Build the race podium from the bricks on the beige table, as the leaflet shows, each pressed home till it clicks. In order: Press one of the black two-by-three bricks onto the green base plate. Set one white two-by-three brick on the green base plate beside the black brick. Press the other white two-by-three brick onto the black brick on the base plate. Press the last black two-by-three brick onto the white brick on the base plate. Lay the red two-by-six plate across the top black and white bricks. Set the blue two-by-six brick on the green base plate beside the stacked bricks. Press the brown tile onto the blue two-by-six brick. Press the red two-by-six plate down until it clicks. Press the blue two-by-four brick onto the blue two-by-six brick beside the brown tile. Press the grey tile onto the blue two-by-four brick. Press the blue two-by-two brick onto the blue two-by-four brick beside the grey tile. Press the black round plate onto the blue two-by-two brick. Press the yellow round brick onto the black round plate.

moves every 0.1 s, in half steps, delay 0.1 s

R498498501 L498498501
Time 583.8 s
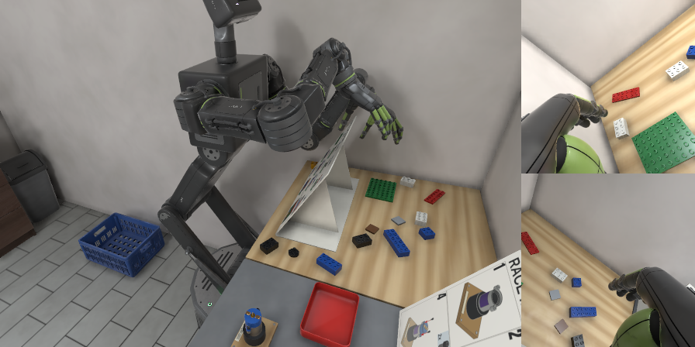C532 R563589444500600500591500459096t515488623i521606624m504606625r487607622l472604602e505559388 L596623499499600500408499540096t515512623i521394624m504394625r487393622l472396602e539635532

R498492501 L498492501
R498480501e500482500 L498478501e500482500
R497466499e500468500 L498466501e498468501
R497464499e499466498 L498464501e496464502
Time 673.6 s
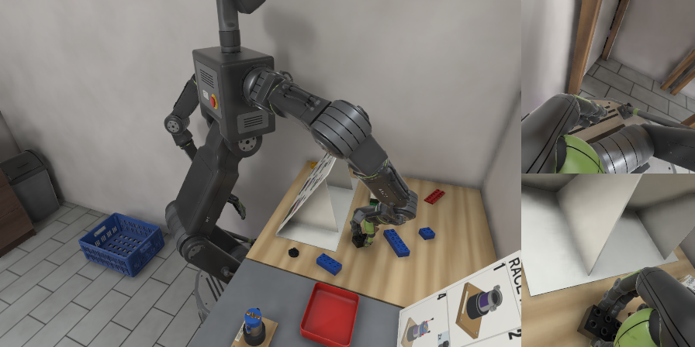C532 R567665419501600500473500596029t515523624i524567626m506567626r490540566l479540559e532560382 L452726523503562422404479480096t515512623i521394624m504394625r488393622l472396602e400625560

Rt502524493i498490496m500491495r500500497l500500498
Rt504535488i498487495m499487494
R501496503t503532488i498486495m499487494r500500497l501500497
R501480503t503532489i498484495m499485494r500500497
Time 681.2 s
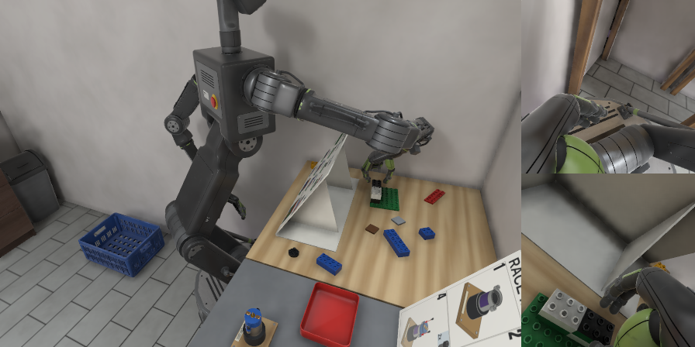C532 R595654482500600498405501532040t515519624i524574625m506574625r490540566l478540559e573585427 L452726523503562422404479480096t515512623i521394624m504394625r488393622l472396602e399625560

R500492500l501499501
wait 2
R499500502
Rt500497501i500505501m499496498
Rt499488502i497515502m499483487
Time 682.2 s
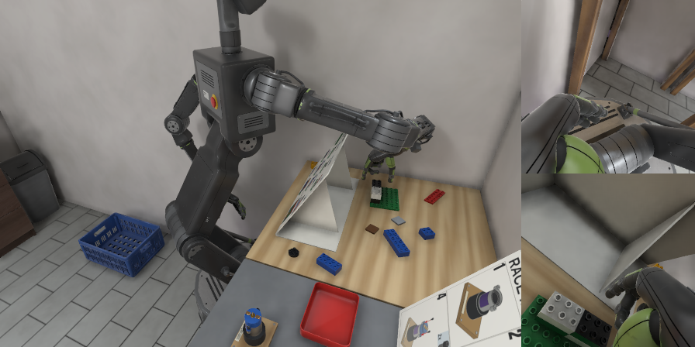C532 R595653482500600498405500532058t515498625i519597626m505546594r490540566l479539560e573584427 L452726523503562422404479480096t515512623i521394624m504394625r488393622l472396602e399625560

Rt500496499m501499494
Rm500500497
hold
hold
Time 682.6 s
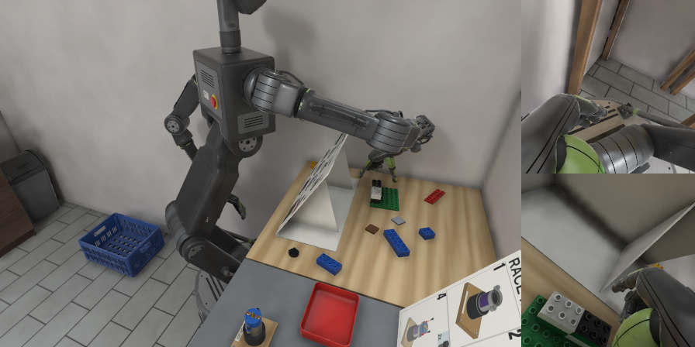C532 R595653482500600498405500532072t515488623i515606623m506543576r490540566l479539560e573584427 L452726523503562422404479480096t515512623i521394624m504394625r488393622l472396602e399625560

R500478500500504500500t500505501i500490502
R504456500500510500500t500511501i500481497
R514452498498530499500t500514501i500483496
R523462498496550498500t500512497i500486486
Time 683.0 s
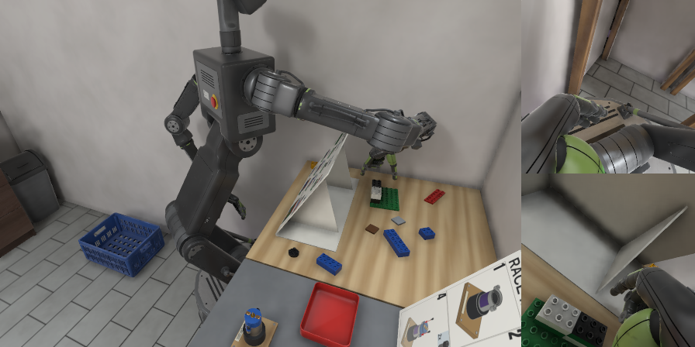C532 R596648481500600498406500535061t515493624i515595625m506544575r490540566l479539560e573582425 L452726523503562422404479480096t515512623i521394624m504394625r488393622l472396602e399625560

R529474496496562498500t500511492i501488486
R531486495496564498500t501513484i501494491
R531496495495564497500t501510485i501497495e485488468
R532496498495566497500t500506496i500500499m500500499e487486471
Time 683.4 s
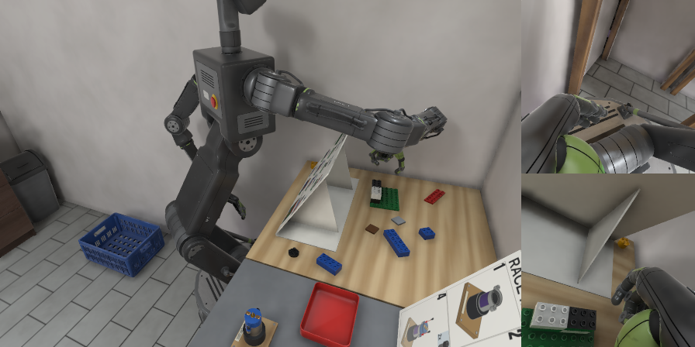C532 R602643480499600496429503570035t516510617i516577609m506544575r490540566l479539560e570580418 L452726523503562422404479480096t515512623i521394624m504394625r488393622l472396602e399625560

R532494498496566498500t499506502i501492497m500500497r500500498l500500498e484488470
R530494497496566498500t499501500i500498499m500500499r500499500l500500499e482490469
R530494497496566500500t500506496i501493498m500500498r500500498l500500499e486490475
R531494495496566500500t501499495i500504501m500500502r500500501l500500501e488490479
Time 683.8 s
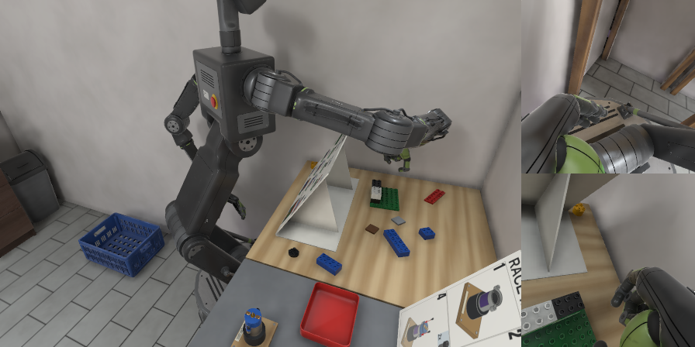C532 R609642479497600493471506596025t515518612i517572607m506544573r490540565l479539558e567577412 L452726523503562422404479480096t515512623i521394624m504394625r488393622l472396602e400625560

R533494496496566500500t500497500i500501500m500500501e489488481
R531496495496564503500t500498499i499505501
R533496496498566504500
R533498496498566504500
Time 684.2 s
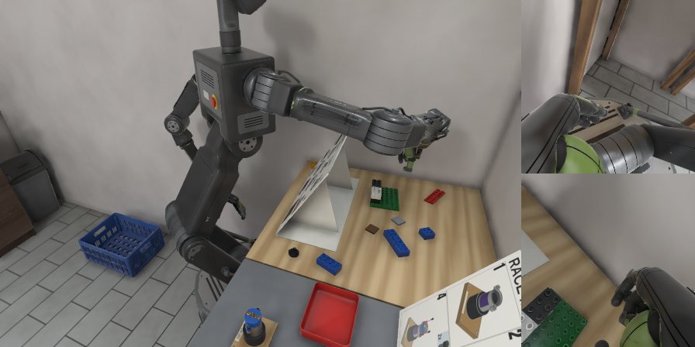C532 R616641478492599492519509598027t516517608i517574607m506544574r490540566l479539559e565575408 L452726523503562422404479480096t515512623i521394624m504394625r488393622l472396602e399625560

R531500495499566502500
R531500495501566503500
R531500495503566504500
R531502495503566504500
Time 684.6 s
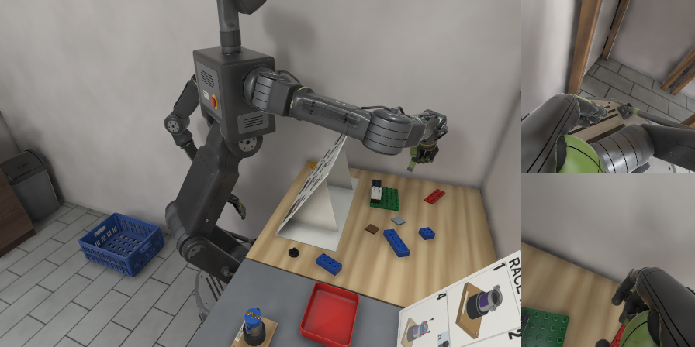C532 R623641477486599498563510577027t516518607i516576607m506544574r490540566l479539559e564574407 L452726523503562422404479480096t515512623i521394624m504394625r488393622l472396602e400625560

R531506495504568502500e504494504
R531506495504568500500
R529506495507568499500
R528510494508566497500
